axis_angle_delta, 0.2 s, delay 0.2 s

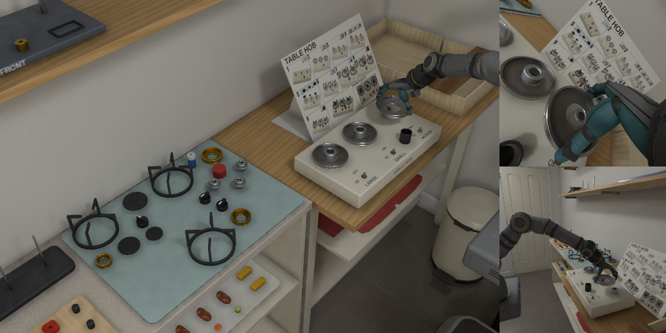R 610 -132 135, 1 1 -100, 100 -3 1, 81, tips 12 -21 98, 18 96 100, 4 96 102. Base. Camera -87 1185 1159, 54 -52 -66, -71 -70 -3

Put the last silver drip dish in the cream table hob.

position: 0.0 0.1 0.0; rotation: -1.00 0.04 -0.07 0.1; thumb: 0.0 0.5 0.2; index: 0.0 -0.9 0.4; middle: 0.0 -0.7 0.1
base: -0.2 -1.8 0.0
